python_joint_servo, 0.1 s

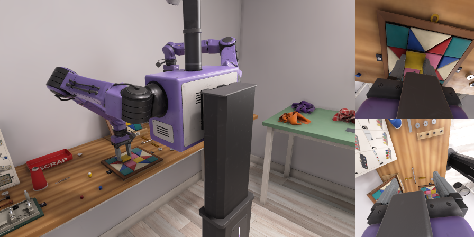R joints 140 51 47 96 85 106 -92, 510 -301 332, 0 0 -100, -100 -1 0, 94. L joints 108 28 43 109 -70 -57 88, 431 129 38, -1 0 -100, 0 -100 0, 48. Torso joints 837. Base. Camera -496 593 577, 69 -64 -33, -69 -72 -5
right.servo_j([2.447, 0.889, 0.820, 1.668, 1.489, 1.846, -1.599])
right.gripper.move(0.094)
left.servo_j([1.889, 0.485, 0.745, 1.909, -1.215, -0.995, 1.538])
left.gripper.move(0.048)
torso.move(0.837)
base.move(0.000, 0.000, 0.000)

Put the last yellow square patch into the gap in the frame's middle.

right.servo_j([2.447, 0.889, 0.820, 1.669, 1.488, 1.846, -1.598])
left.servo_j([1.865, 0.475, 0.741, 1.892, -1.237, -0.982, 1.543])
left.gripper.move(0.040)
